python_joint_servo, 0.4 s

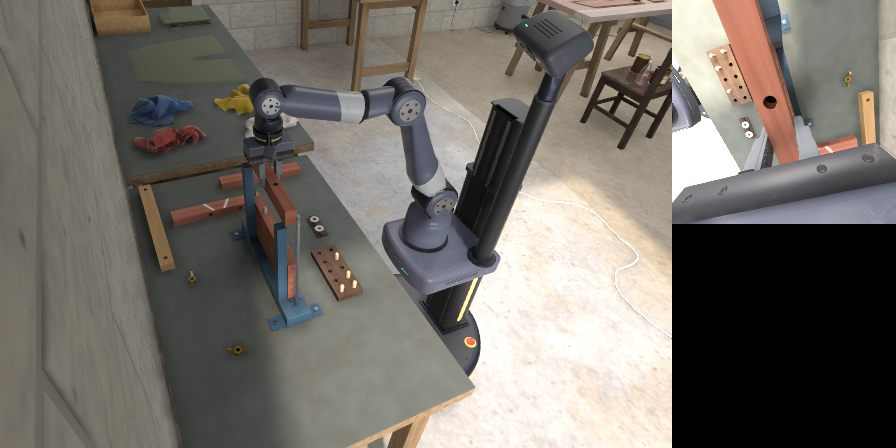R joints 5 32 45 0 102 -96, 564 -46 1098, 0 -1 -100, 100 1 0, 28. Torso joints 400. Base. Camera 841 846 1789, -35 -66 -67, -91 41 7
arm.servo_j([0.088, 0.565, 0.787, -0.007, 1.788, -1.671])
arm.gripper.move(0.028)
torso.move(0.400)
base.move(0.000, 0.000, 0.000)

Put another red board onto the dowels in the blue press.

arm.servo_j([0.088, 0.511, 1.032, -0.007, 1.599, -1.669])
arm.gripper.move(0.000)
